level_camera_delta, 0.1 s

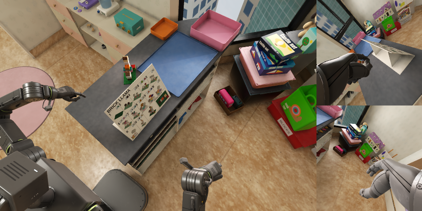R 161 796 95, -1 100 1, 89 0 45, 44, tips 12 11 104, 20 68 105, 5 68 106, -8 34 55, -18 33 50. L -477 797 437, 0 100 -1, -78 0 -63, 0, tips 28 -66 79, 24 -92 102, 4 -34 54, -8 -32 49, -18 -31 46. Base. Camera 1157, -5 89 45, 100 6 0

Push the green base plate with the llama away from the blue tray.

R501501500500500500500t500499500i500500500r500500500l501500500 L501500500500500500500t500500500i500500500m500500500r500500501l500500500 B503520468
